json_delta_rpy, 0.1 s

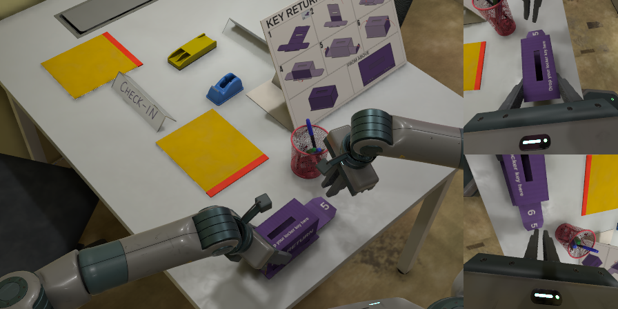R 521 -377 71, 28 -1 -96, 95 -10 28, 12. L 480 -200 37, 12 -57 -81, -98 -22 0, 72. Camera -63 219 1142, 55 -33 -77, -50 -86 1

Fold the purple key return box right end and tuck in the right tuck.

{"right": {"position": {"x": 3.4, "y": -4.2, "z": -9.7}, "rotation": {"roll": -2.4, "pitch": -1.4, "yaw": -1.4}, "grip": 0.00}, "left": {"position": {"x": 0.2, "y": 0.1, "z": -0.1}, "rotation": {"roll": 0.0, "pitch": 0.0, "yaw": 0.6}, "grip": 0.51}}
